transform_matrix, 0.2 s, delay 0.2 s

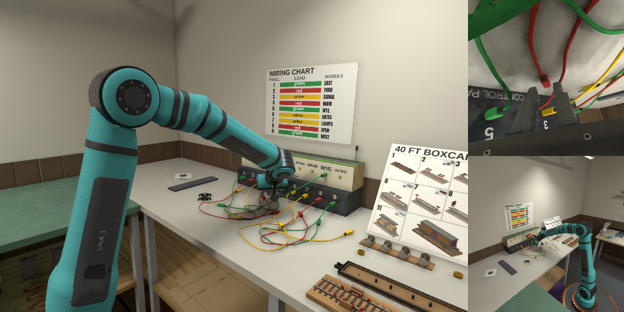R 720 -334 33, 64 30 -71, -43 90 1, 21. Camera -335 -447 417, 95 22 -21, 22 -97 0
matrix: -0.642 -0.426 0.638 0.720 -0.298 0.905 0.304 -0.334 -0.706 0.005 -0.708 0.033; gripper: 0.021

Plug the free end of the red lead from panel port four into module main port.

matrix: -0.636 -0.426 0.643 0.733 -0.302 0.904 0.301 -0.327 -0.710 -0.002 -0.704 0.019
